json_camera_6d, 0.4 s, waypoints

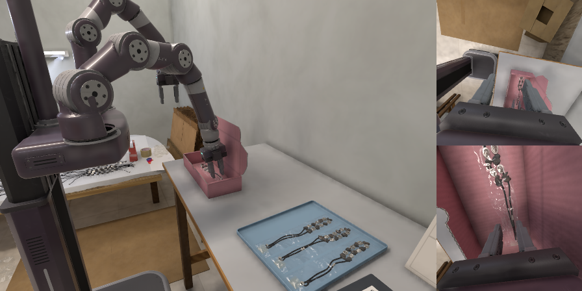R -4 116 1039, 15 91 39, 91 -29 31, 31. L -231 -213 1172, 3 94 34, 92 -16 36, 58. Base. Camera 503, -3 -94 -34
{"right": {"position": [-0.004, 0.116, 1.039], "rotation": [-0.396, -0.305, 0.866, 0.905, -0.288, 0.313], "gripper": 0.031}, "left": {"position": [-0.231, -0.213, 1.172], "rotation": [-0.393, -0.298, 0.870, 0.919, -0.156, 0.361], "gripper": 0.058}, "base": [0.000, 0.000, 0.000]}

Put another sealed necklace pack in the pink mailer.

{"right": {"position": [0.017, 0.075, 0.950], "rotation": [-0.362, -0.314, 0.878, 0.919, -0.278, 0.280], "gripper": 0.038}, "left": {"position": [-0.232, -0.213, 1.172], "rotation": [-0.393, -0.299, 0.870, 0.919, -0.157, 0.361], "gripper": 0.058}, "base": [0.000, 0.000, 0.000]}
